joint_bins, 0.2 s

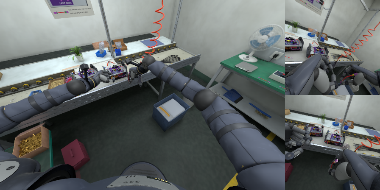R joints 72 3 -69 65 65 -58 41, 621 147 312, -21 37 -90, 91 42 -4, 0, tips 14 39 124, 17 55 125, 7 45 63, -10 43 56, -22 42 51. L joints 45 71 -55 118 28 -28 124, 585 228 371, 43 -79 -44, -88 -48 0, 8, tips 18 -30 107, 18 -63 108, 6 -44 74, -9 -40 66, -21 -39 60. Torso joints 760. Base. Head 6 49. Camera 128 8 744, 66 7 -75, 10 -100 0

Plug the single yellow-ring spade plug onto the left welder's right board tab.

128 128 128 128 128 128 128 0 128 128 128 128 128 128 128 128 128 128 128 128 128 128 128 128 128 128 128 128 128 128 24 128 128 128 128 128 128 128 128 128 128 128 128 128 128 128 128 131 128 129 128 128
